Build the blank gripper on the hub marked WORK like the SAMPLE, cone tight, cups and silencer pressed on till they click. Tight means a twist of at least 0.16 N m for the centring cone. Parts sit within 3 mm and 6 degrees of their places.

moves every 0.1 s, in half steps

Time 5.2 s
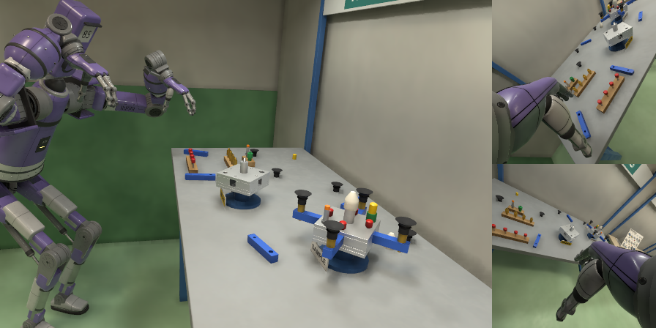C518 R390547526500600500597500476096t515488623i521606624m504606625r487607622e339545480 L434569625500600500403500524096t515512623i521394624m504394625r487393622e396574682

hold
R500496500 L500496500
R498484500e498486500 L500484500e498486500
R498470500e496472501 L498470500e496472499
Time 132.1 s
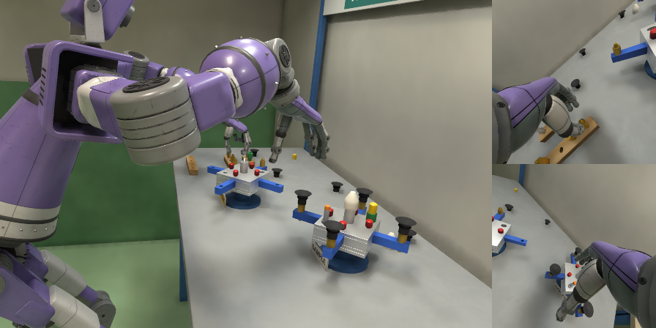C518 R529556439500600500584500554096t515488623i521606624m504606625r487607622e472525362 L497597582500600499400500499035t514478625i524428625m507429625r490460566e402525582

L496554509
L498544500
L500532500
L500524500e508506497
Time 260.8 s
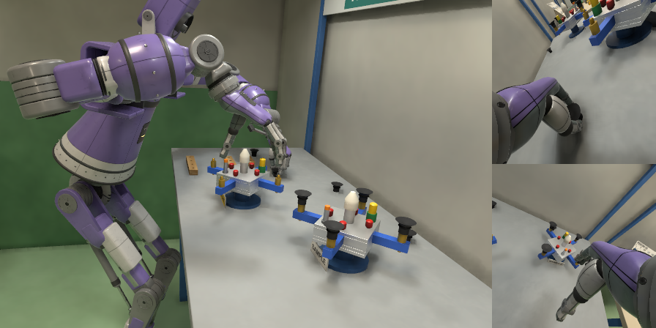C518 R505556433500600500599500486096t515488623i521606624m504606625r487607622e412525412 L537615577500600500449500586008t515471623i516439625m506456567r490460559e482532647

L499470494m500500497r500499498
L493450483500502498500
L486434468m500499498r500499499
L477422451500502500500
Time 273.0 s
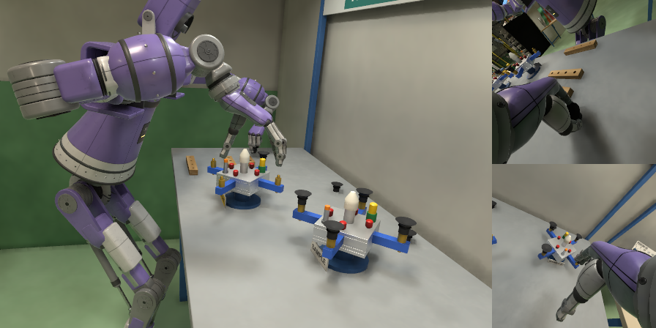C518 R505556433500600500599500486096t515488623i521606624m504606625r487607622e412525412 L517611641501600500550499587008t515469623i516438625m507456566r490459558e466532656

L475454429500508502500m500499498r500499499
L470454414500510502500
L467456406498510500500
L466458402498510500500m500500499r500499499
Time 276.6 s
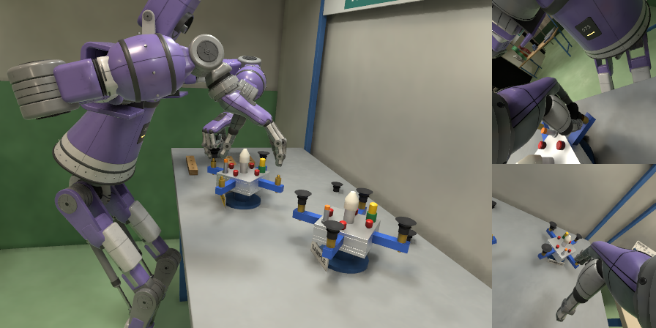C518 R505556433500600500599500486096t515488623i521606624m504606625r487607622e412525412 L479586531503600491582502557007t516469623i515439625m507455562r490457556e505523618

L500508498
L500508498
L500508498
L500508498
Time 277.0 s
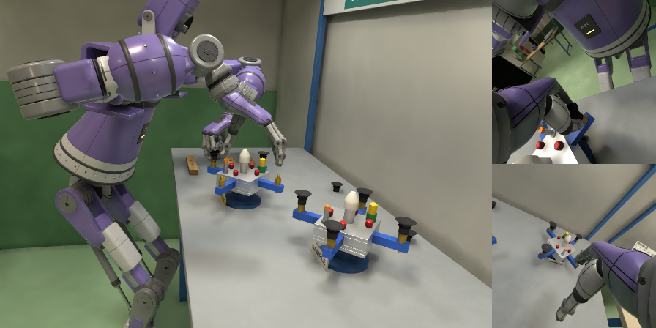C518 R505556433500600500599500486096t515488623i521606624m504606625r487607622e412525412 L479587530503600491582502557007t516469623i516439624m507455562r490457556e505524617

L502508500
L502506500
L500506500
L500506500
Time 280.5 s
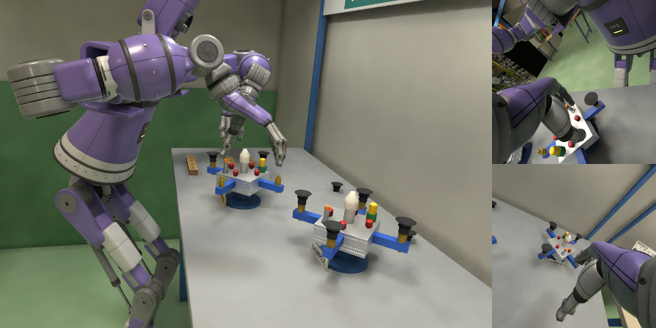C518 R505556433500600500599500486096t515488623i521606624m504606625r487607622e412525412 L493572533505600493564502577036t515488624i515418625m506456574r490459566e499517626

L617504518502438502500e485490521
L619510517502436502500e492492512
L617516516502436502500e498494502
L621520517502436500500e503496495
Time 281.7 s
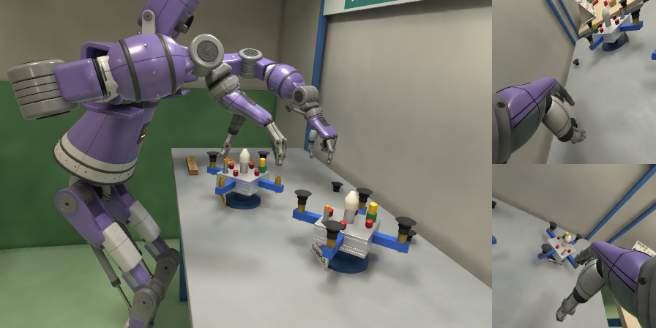C518 R505556433500600500599500486096t515488623i521606624m504606625r487607622e412525412 L572589545500600501431500572036t515488624i515418625m506456574r490459566e506517613

L594568512500450500500e526538428
L568566508500464498500e520544440
L543562504500476498500e514542453
L520542500
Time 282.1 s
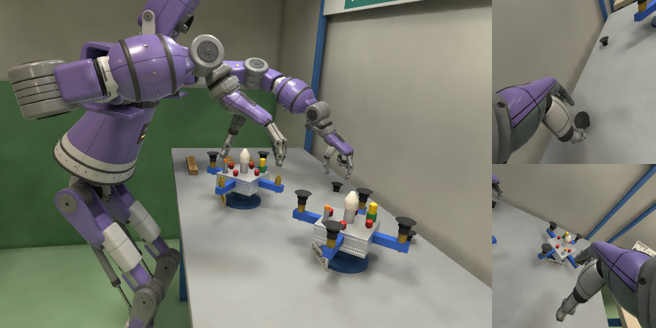C518 R505556433500600500599500486096t515488623i521606624m504606625r487607622e412525412 L587602547499600500413499550036t515488624i515418625m506456574r490459566e511526601

L506530499
L502514498502500498500
L500504498
hold
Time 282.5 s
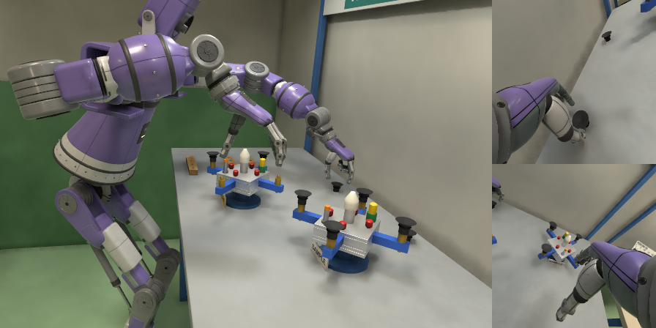C518 R505556433500600500599500487096t515488623i521606624m504606625r487607622e412525412 L588606547500600500413500549036t515488624i515418625m506456574r490459566e511528599

hold
L500510502
L500520502
L498532500
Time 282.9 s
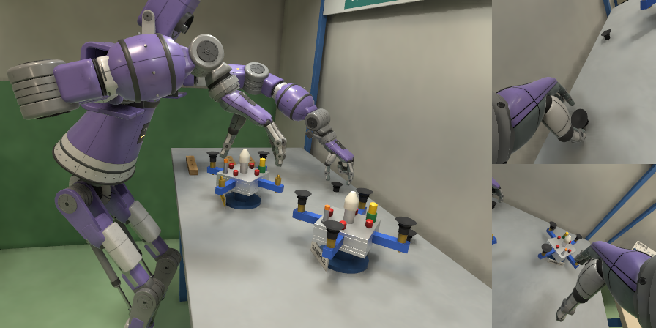C518 R505556433500600500599500486096t515488623i521606624m504606625r487607622e412525412 L588608548500600500413500549036t515488624i515418625m506456574r490459566e511530599

L498534500
L498532500
L500522500
L500514500
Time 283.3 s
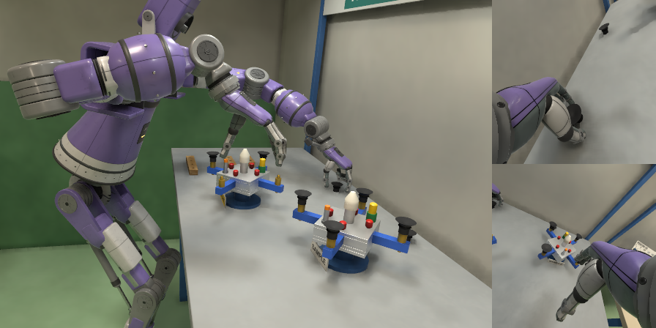C518 R505556433500600500599500486096t515488623i521606624m504606625r487607622e412525412 L587614548500600500413500549036t515488624i515418625m506456574r490459566e511534597

L500504500
hold
hold
L500500500t500497500i500503500
Lt500495500i500505500
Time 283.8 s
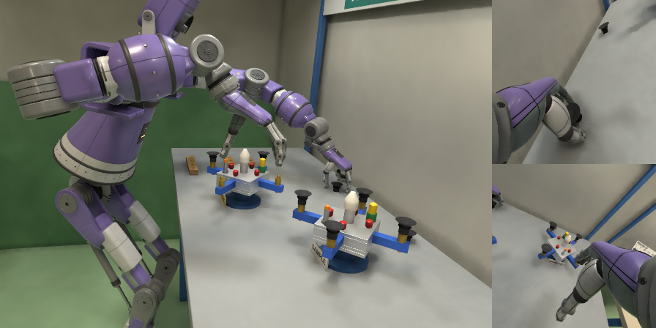C518 R505556433500600500599500486096t515488623i521606624m504606625r487607622e412525412 L587615548500600500413500549034t515487624i515419625m506456574r490459566e511535597

Li500505500
Lt500496500i500505500
Lt500497500i500505500
Lt500497500i500505500
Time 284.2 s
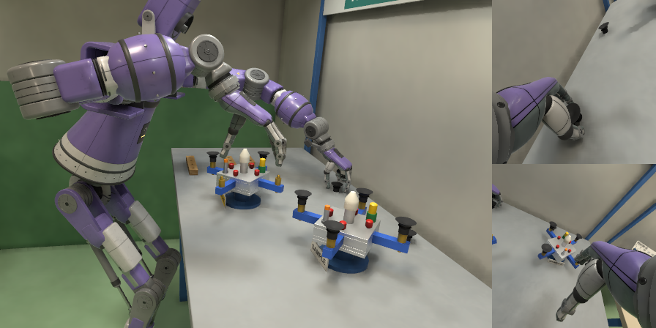C518 R505556433500600500599500486096t515488623i521606624m504606625r487607622e412525412 L587615548500600500413500549026t515482624i515425625m506456574r490459566e511535597

Lt500497500i500504500
Lt500497500i500504500
Lt500497500i500504500
Lt500497500i500505500
Lt500497500i500505500
Lt500497500i500505500
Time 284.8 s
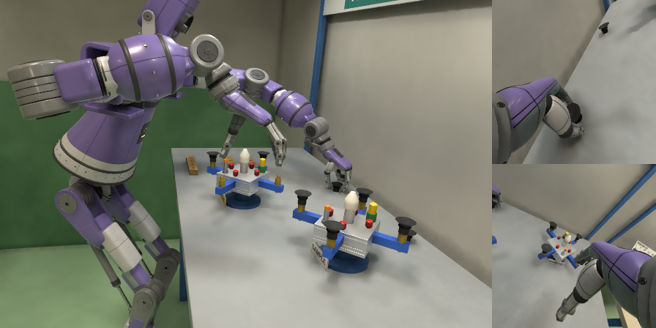C518 R505556433500600500599500486096t515488623i521606624m504606625r487607622e412525412 L588615548500600500413500549019t515477624i515432625m506456574r490459566e511535597

Lt500497500i500505500
Lt500497501i500505500
Lt500497501i501505500
Lt500496500i501506500
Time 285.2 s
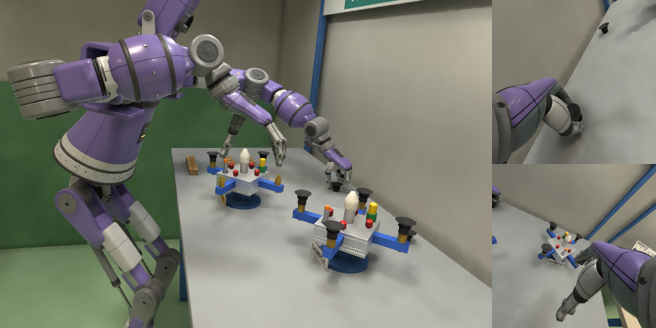C518 R505556433500600500599500486096t515488623i521606624m504606625r487607622e412525412 L588615548500600500413500549014t515475625i515436626m506456574r490459566e511535597

Lt500496499i500504499
Lt501490497i501510496m500500498r500500498
Lt501484495i502516494m500500497r500500497
Lt501483495i503516494m500500497r500500497
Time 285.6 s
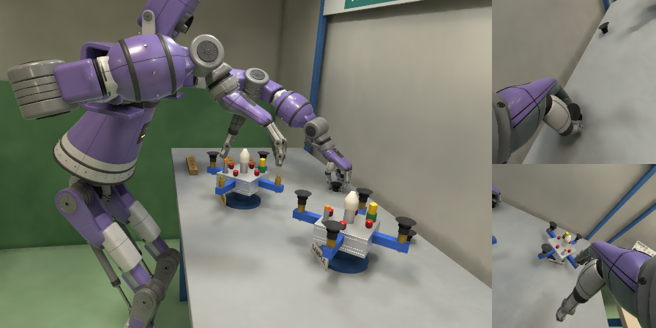C518 R505556433500600500599500486096t515488623i521606624m504606625r487607622e412525412 L587615548500600500413500549009t516471623i516439625m507456572r490459564e511535597

Lt501485496m500500497r500500497
Lt501487497m500500497r500500497
Li502515495m500500497
Lm500500497r500499497
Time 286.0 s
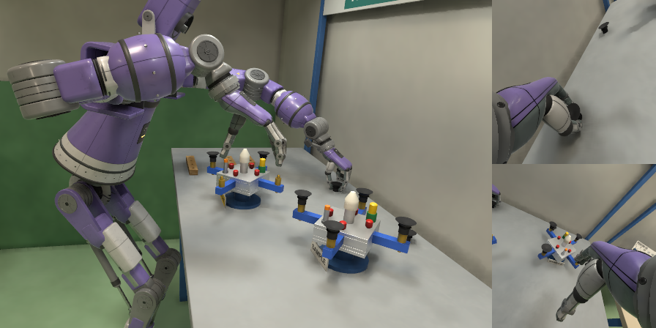C518 R505556433500600500599500486096t515488623i521606624m504606625r487607622e412525412 L587615548500600500413500549008t515471623i516439625m507456568r490459560e511535597

L500498500
L500488500t502486496m500500497r500499497
L498476498
L493456495498502500500m500500497r500499498
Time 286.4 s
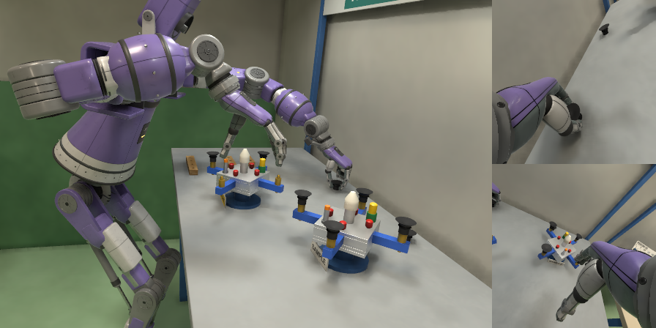C518 R505556433500600500599500487096t515488623i521606624m504606625r487607622e412525412 L587612547500600501413500549008t516470623i516439625m507456565r490458557e511533598

L482438491498506500500e498448521
L466422480500514500500
L445420467500520502500
L430424460500526502500
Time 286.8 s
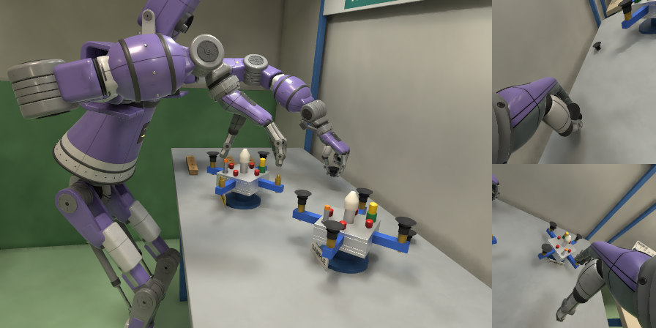C518 R505556433500600500599500487096t515488623i521606624m504606625r487607622e412525412 L582600544501600500417501555008t516470623i516439625m507456563r490457556e509521604

L423434455500530502500
L416442450500534502500e487456521
L411448447500536502500e486460515
L409456447500536502500e488468512
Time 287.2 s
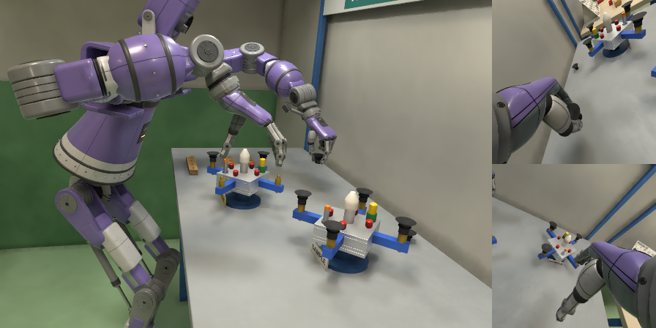C518 R505556433500600500599500486096t515488623i521606624m504606625r487607622e412525412 L563585533500600500433500575008t516470623i516439625m507456563r490457556e507511608

L409460447498536502500e493478505
L407462444498536502500e494480501
L404468442500538502500e499486492
L404472442500538500500e500486488
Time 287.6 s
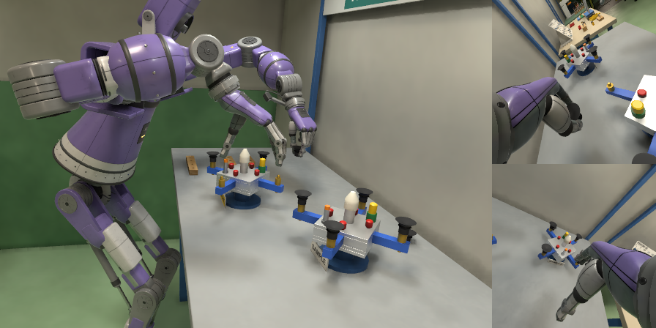C518 R505556433500600500599500486096t515488623i521606624m504606625r487607622e412525412 L543577521500600500455500590008t516470623i516439625m507456563r490457556e505506609

L405476444500538502500e503490481
L405478444500538502500e504488475
L402482440498540502500e507494468
L404488442498538502500
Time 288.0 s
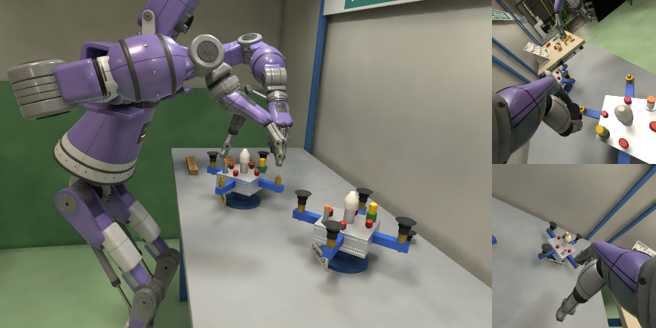C518 R505556433500600500599500486096t515488623i521606624m504606625r487607622e412525412 L525572511500600500478500598008t516470623i516439625m507456563r490457556e506503603

L402492442500538502500
L405496444500538500500
L402504442500538500500e510504441
L409516445500536502500e509508435
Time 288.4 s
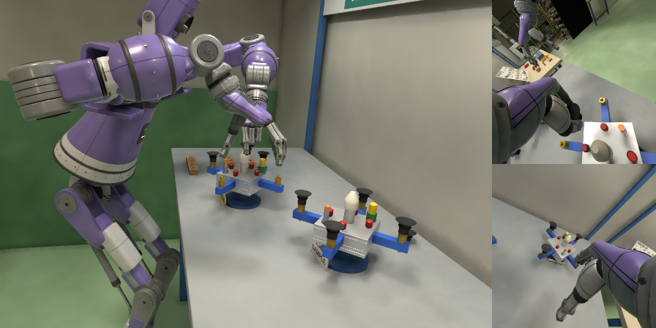C518 R505556433500600500599500486096t515488623i521606624m504606625r487607622e412525412 L502571497500600500510500599008t516470623i516439625m507456563r490457556e508504593

L414528448498534502500e509518435
L439540464498524500500
L464548480500514500500
L484542493
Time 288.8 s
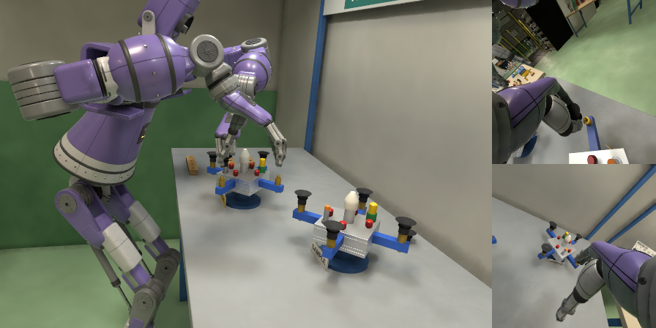C518 R505556433500600500599500486096t515488623i521606624m504606625r487607622e412525412 L488579489500600501529499596008t516470623i516439625m507456563r490457556e510508581

L495530497498502500500
L500516500
hold
hold
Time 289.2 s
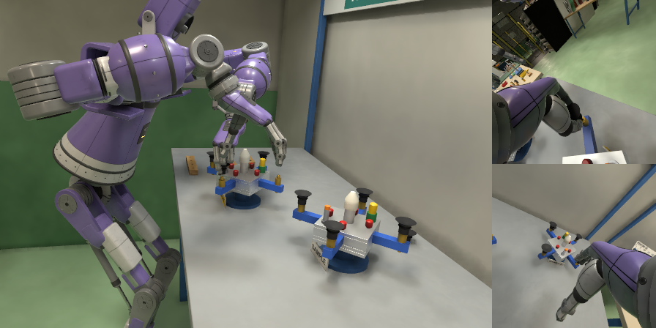C518 R505556433500600500599500487096t515488623i521606624m504606625r487607622e412525412 L488583489500600500530500596008t516470623i516439625m507456563r490457556e510510580

hold
L500502500
L500504500
L500508500
L502508500
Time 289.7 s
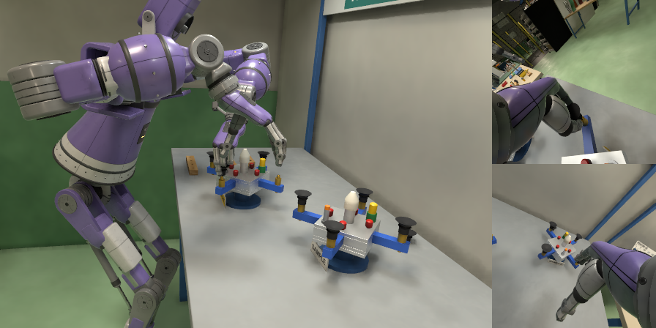C518 R505556433500600500599500486096t515488623i521606624m504606625r487607622e412525412 L488584489500600500530500596008t516470623i516439625m507456563r490457556e510511580

L502508502
L500508502
L500508500
L500508500
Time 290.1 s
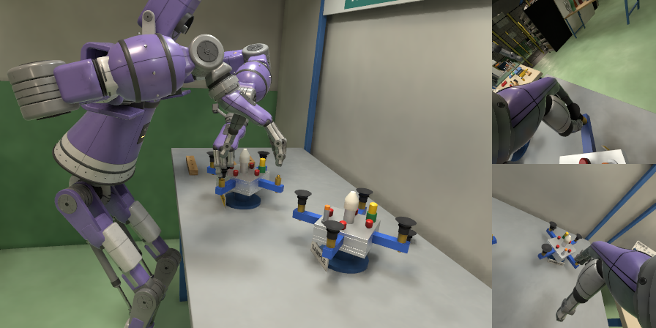C518 R505556433500600500599500486096t515488623i521606624m504606625r487607622e412525412 L488586489500600500530500596008t516470623i516439625m507456563r490457556e510512580

L500510502
L499510504
L498508502
L500508502e499500496
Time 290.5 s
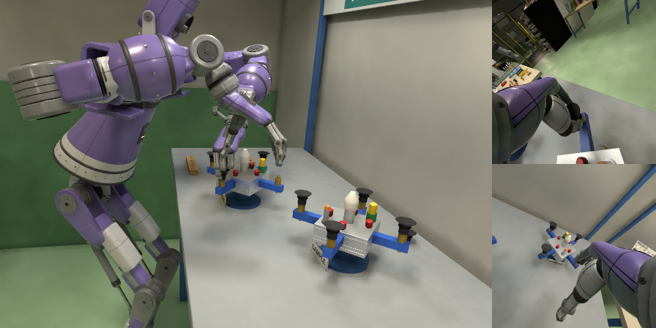C518 R505556433500600500599500486096t515488623i521606624m504606625r487607622e412525412 L488588489500600500530500596008t516470623i516439625m507456563r490457556e511513580

L500508502e499500496
Le500500498
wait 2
L500500500500500500500
hold
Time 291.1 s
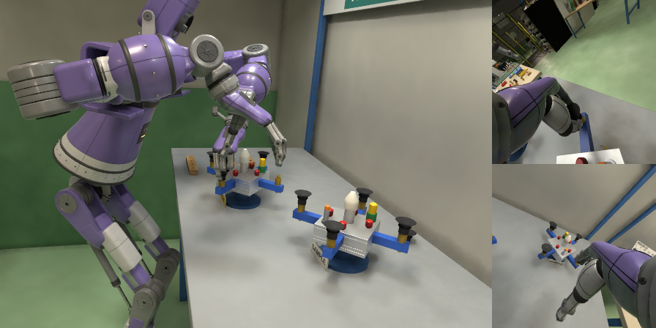C518 R505556433500600500599500486096t515488623i521606624m504606625r487607622e412525412 L488588489500600499530501596008t516470623i516439625m507456563r490457556e510512580

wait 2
Lt501492498i501509497
Lt500499500i500502500
Lt500501500i500499500
Lt500501500i500499500
Lt500501500i500499500
Lt500502500i500498500
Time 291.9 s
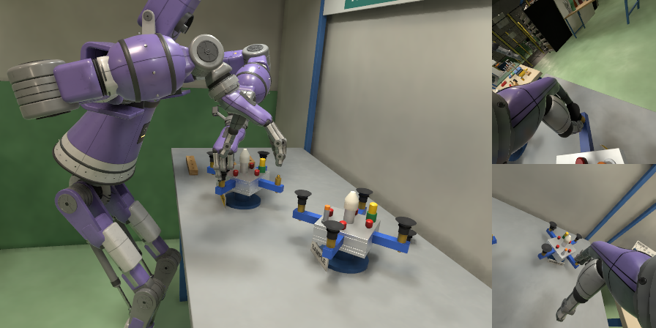C518 R505556433500600500599500486096t515488623i521606624m504606625r487607622e412525412 L488588489500600499530501596012t515473623i515436625m507456563r490457556e510512580

Lt500509500i500490500m500500502r500501503
Lt500515501i500481500m500500504r500502506
Lt500514501i500484500m500500506r500502506
Lt500508501i500492500m500500506r500501506
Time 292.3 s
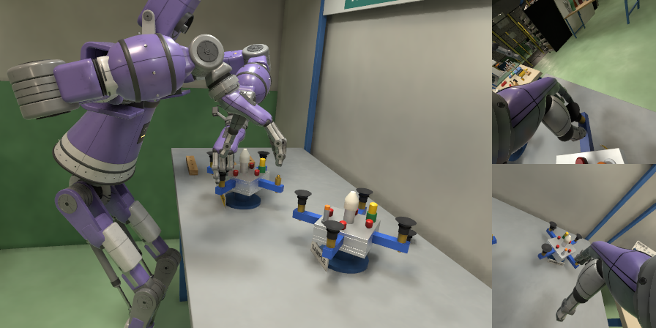C518 R505556433500600500599500486096t515488623i521606624m504606625r487607622e412525412 L488588489500600499530501596035t515487624i515418625m507456568r490460562e510512580

Lm499500506r500500504
Lm499500505r500500503
hold
hold
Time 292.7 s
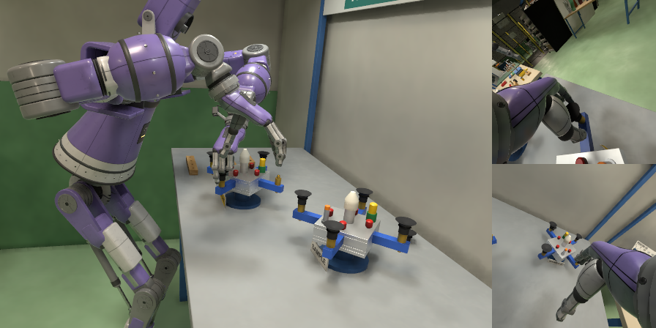C518 R505556433500600500599500486096t515488623i521606624m504606625r487607622e412525412 L488588489500600499530501596037t515489625i515418625m506456574r490460566e510512580

L500496500
L500488502
L500474502502500502500
L502452502
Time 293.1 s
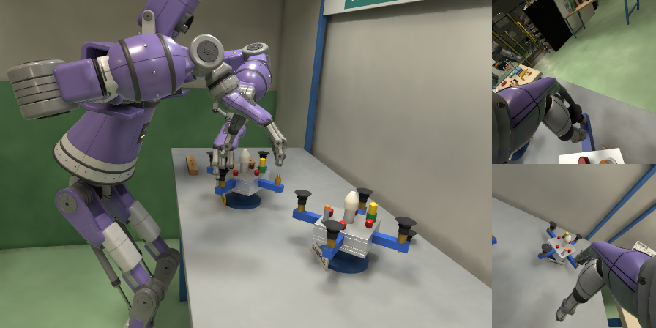C518 R505556433500600500599500487096t515488623i521606624m504606625r487607622e412525412 L488584490499600500530500596037t515489625i515418625m506456574r490460566e510511580

L511434504500496500500
L531430517500490500500e492466534
L556434529500482500500e490466546
L578450541500474500500
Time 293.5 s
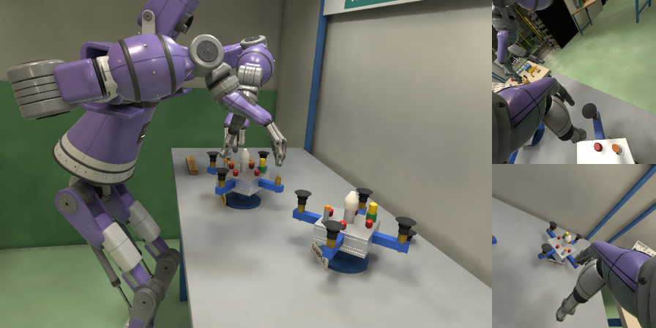C518 R505556433500600500599500487096t515488623i521606624m504606625r487607622e412525412 L497570494500600500520500598037t515489625i515418625m506456574r490460566e509505587

L594464548500470500500
L596478550500468500500
L601488551500468500500e490496548
L599496551502468500500
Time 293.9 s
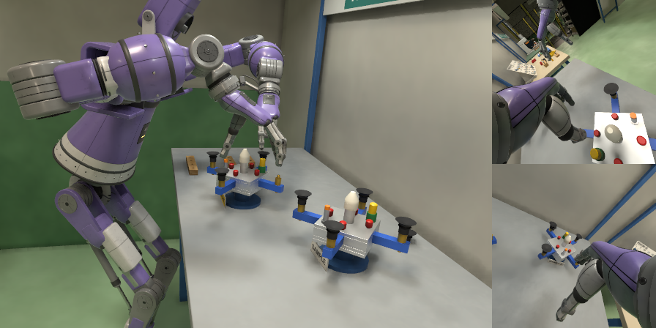C518 R505556433500600500599500486096t515488623i521606624m504606625r487607622e412525412 L515566503499600500500500600037t515489625i515418625m506456574r490460566e507504600

L603502553502466500500
L601510551500466500500
L601516551500468500500e498514523
L599522551502468498500e499510514
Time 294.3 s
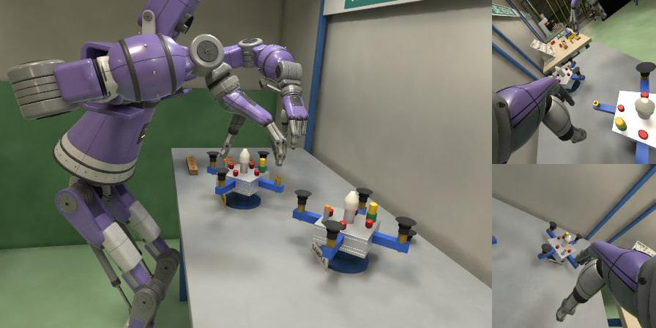C518 R505556433500600500599500486096t515488623i521606624m504606625r487607622e412525412 L539568516499600500473500596037t515489625i515418625m506456574r490460566e506507606

L596530550502468498500e500516512
L592540547500470500500e505522503
L585548542500472500500
L563556533502480498500
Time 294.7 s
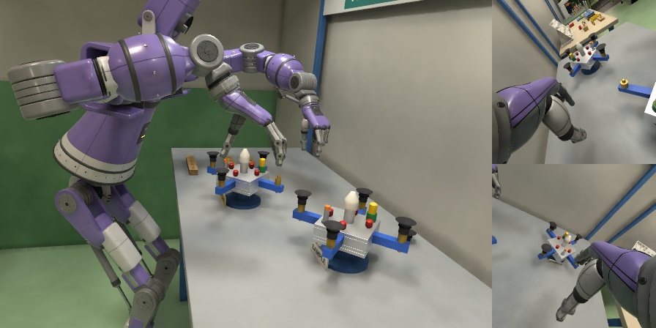C518 R505556433500600500599500486096t515488623i521606624m504606625r487607622e412525412 L558577526499600500453499588037t515489625i515418625m506456574r490460566e507511607

L540554521502486498500
L520540509
L506524501
L502512500
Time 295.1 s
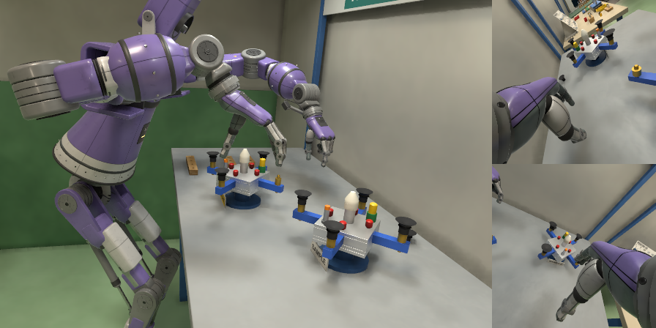C518 R505556433500600500599500486096t515488623i521606624m504606625r487607622e412525412 L562585527499600500449499586037t515489625i515418625m506456574r490460566e508516606

hold
hold
hold
B501499500
B503496500
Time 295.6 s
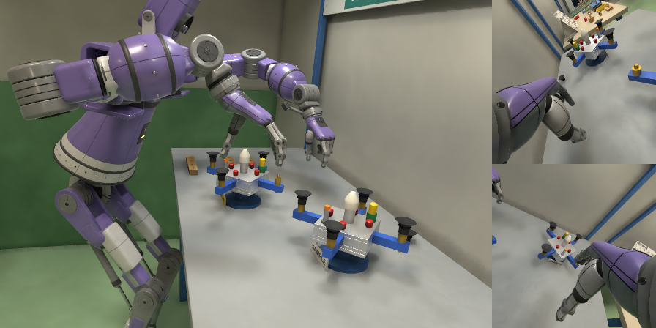C518 R505556433500600500599500486096t515488623i521606624m504606625r487607622e412525411 L562585527499600501449499586037t515489625i515418625m506456574r490460566e508517606

B506492500
B510487500
B515482501
B518478501
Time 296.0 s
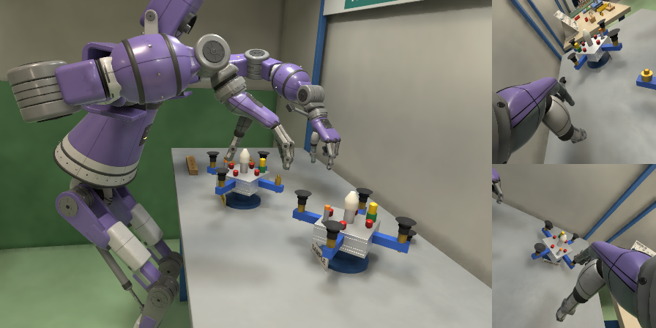C518 R509556427500600500599500487096t515488623i521606624m504606625r487607622e415525406 L566585521499600500449499586037t515489625i515418625m506456574r490460566e512517601

B521474501
B524471501
B526468501
B528465501
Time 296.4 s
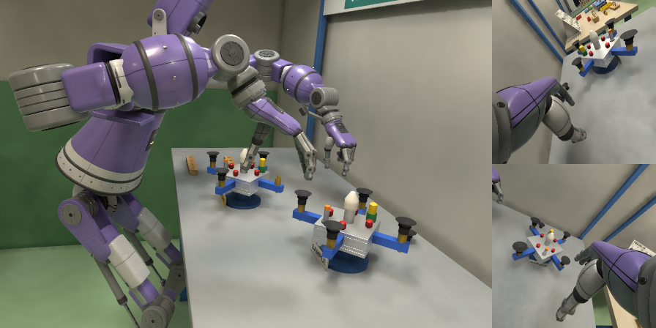C518 R518556413500600500599500487096t515488623i521606624m504606625r487607622e424525393 L574585507499600500449499586037t515489625i515418625m506456574r490460566e520517588

B529464501
B530463501
B531462501
L500500500 B531462501
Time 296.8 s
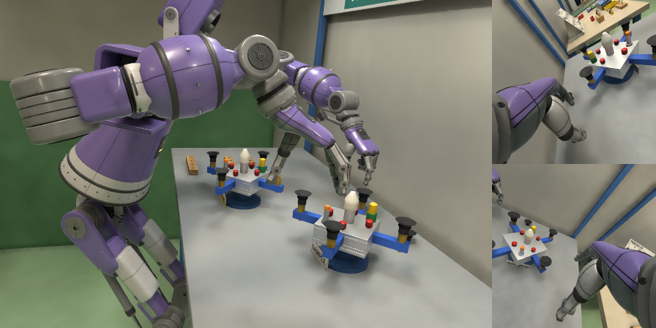C518 R530556395500600500599500487096t515488623i521606624m504606625r487607622e435525375 L585585490499600501449499586037t515489625i515418625m506456574r490460566e530517570

B530463501
B529464501
B527466501
B525469501
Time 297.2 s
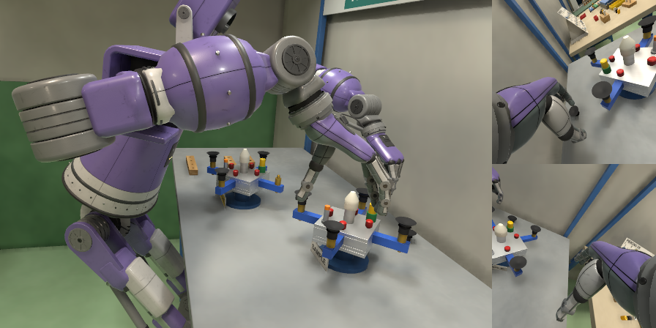C518 R540556379500600500599500488096t515488623i521606624m504606625r487607622e446525358 L595585474499600501448499586037t515489625i515418625m506456574r490460566e540517554

B522473501
B520476501
B516480500
B513484500
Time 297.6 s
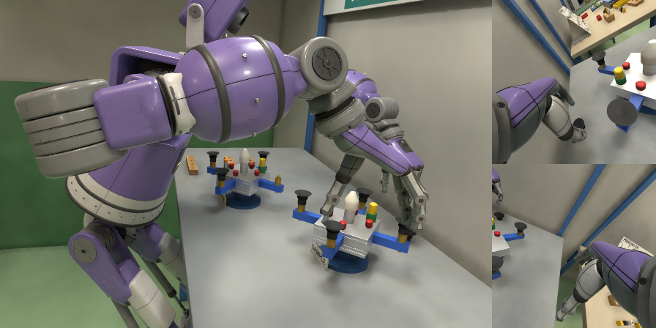C518 R546556369500600500599500488096t515488623i521606624m504606625r487607622e453525347 L601585464499600501448499586037t515489625i515418625m506456574r490460566e547517543

B509489500
B505494500
hold
hold
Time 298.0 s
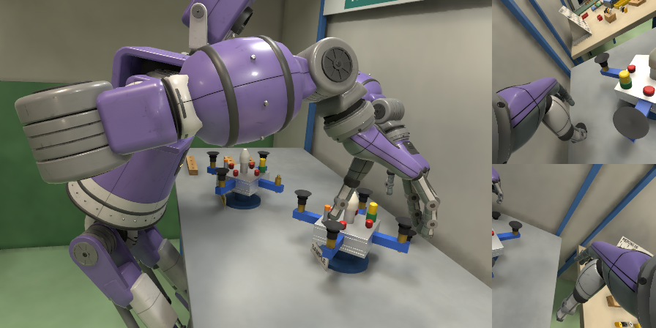C518 R548556366500600500599500488096t515488623i521606624m504606625r487607622e455525343 L604585461499600501448499586037t515489625i515418625m506456574r490460566e549517539

hold
hold
hold
L506510501
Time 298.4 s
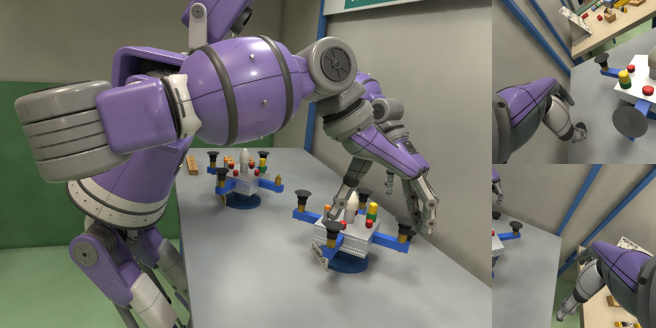C518 R548556366500600500599500488096t515488623i521606624m504606625r487607622e455525344 L604585461499600501448499586037t515489625i515418625m506456574r490460566e549517539

L515522503
L527544505
L540562507
L540574509500502498500
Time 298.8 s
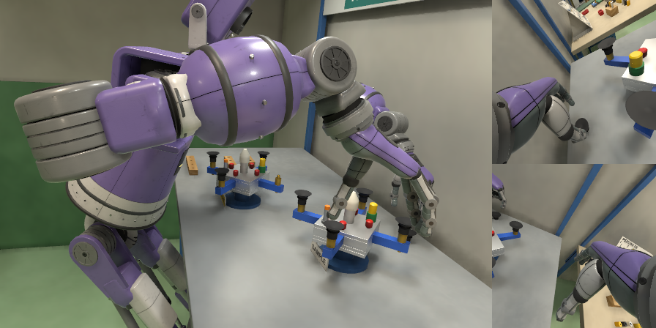C518 R548556366500600500599500488096t515488623i521606624m504606625r487607622e455525344 L610595462499600501448499586037t515489625i515418625m506456574r490460566e551524536

L536572508
L523558504e502540479
L510538500
L502516500
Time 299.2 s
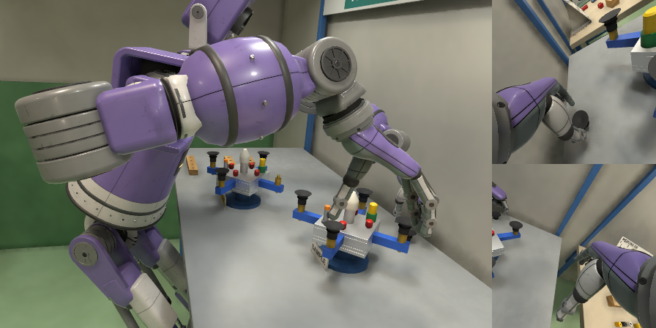C518 R548556366500600500599500488096t515488623i521606624m504606625r487607622e455525343 L614606463500600500449500586037t515489625i515418625m506456574r490460566e552534532

L500504500
L500500502
hold
L500502500
L500508500
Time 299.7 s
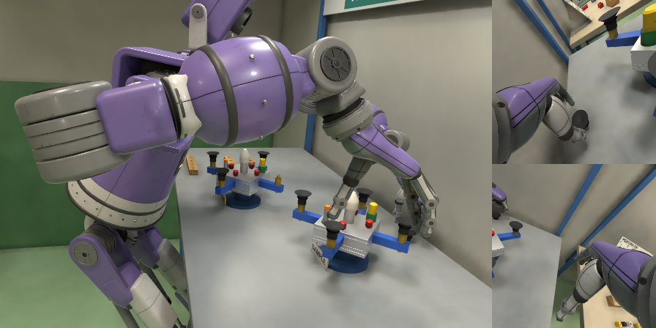C518 R548556366500600500599500488096t515488623i521606624m504606625r487607622e455525343 L614606463500600500449500586037t515489625i515418625m506456574r490460566e552534532

L500518500
L500528502
L498534502498498500500
L498530500
